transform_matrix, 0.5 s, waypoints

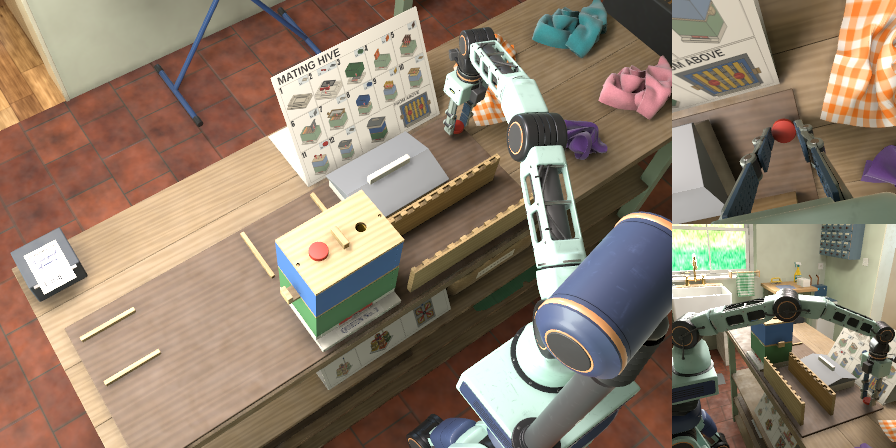R 646 -299 916, 0 0 -100, 1 -100 0, 38. Base. Camera -150 660 2403, 41 -30 -86, -57 -82 2
matrix: 1.000 0.010 0.001 0.646 0.010 -1.000 0.000 -0.299 0.001 0.000 -1.000 0.916; gripper: 0.038
base: 0.000 0.000 0.000

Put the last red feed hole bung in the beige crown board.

matrix: 1.000 0.011 0.000 0.584 0.011 -1.000 0.001 -0.163 0.000 -0.001 -1.000 1.031; gripper: 0.001
